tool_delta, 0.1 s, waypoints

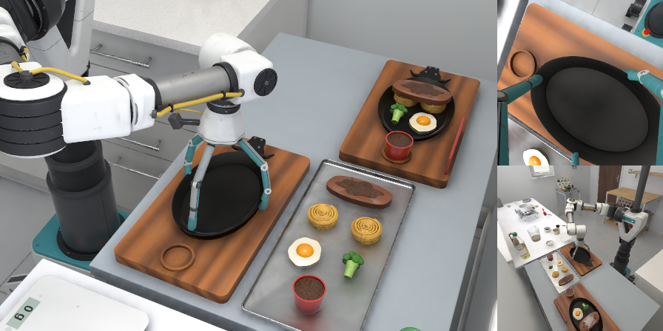R -64 878 874, -10 98 -19, 43 22 87, 162, tips 0 -82 200, 80 37 193, -83 37 192. Base. Camera 1763, 0 67 75, 100 0 0

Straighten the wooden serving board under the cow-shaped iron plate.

R500501504500500500485t500500499i495499502m505499501 B500500500
